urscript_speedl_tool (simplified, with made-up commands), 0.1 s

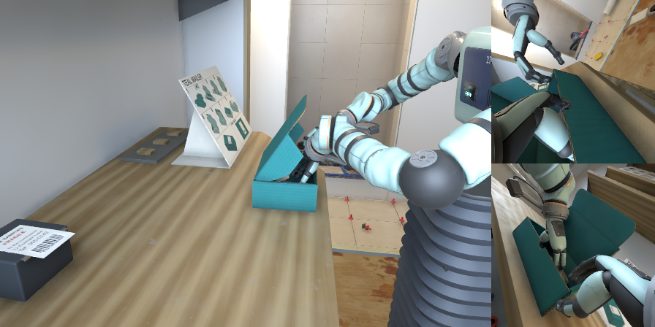R 203 344 1005, -40 91 -16, -84 -43 -34, 39, tips 12 14 104, 18 64 105, 3 67 106. L 140 389 907, -41 91 5, -4 3 -100, 74, tips 11 4 104, 18 -82 105, 4 -81 105. Base. Camera 416, 0 35 94, 100 0 0

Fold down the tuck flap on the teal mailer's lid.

right: speedl(in_tool([0.002, 0.000, -0.008, 0.00, 0.00, 0.00]), a=5)
right: rq_move(132)
right: set_thumb([0.000, 0.000, 0.000])
right: set_index([0.000, 0.000, 0.000])
right: set_middle([0.000, 0.000, 0.000])
left: speedl(in_tool([0.000, 0.012, -0.108, 0.04, -0.14, -0.01]), a=5)
left: rq_move(0)
left: set_thumb([0.007, 0.020, -0.005])
left: set_index([0.000, -0.010, 0.000])
left: set_middle([0.000, -0.022, 0.000])
set_base([0.000, 0.000, 0.00])
